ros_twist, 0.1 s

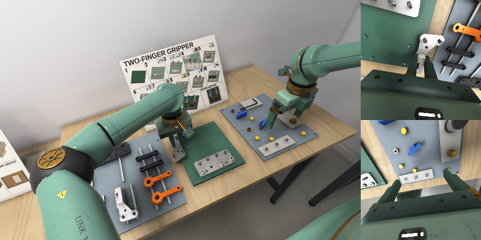R 418 -266 100, 0 1 -100, -2 -100 -1, 110. L 531 91 53, 0 1 -100, 2 100 1, 17. Base. Camera 161 178 556, 67 -20 -72, -39 -92 -10

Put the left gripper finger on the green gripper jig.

right_twist: {linear: {x: 0.000, y: 0.000, z: 0.000}, angular: {x: 0.00, y: 0.00, z: 0.00}}
right_gripper: {position: 0.110}
left_twist: {linear: {x: 0.041, y: -0.114, z: -0.029}, angular: {x: 0.00, y: 0.00, z: 0.00}}
left_gripper: {position: 0.000}
cmd_vel: {linear: {x: 0.000, y: 0.000}, angular: {z: 0.00}}
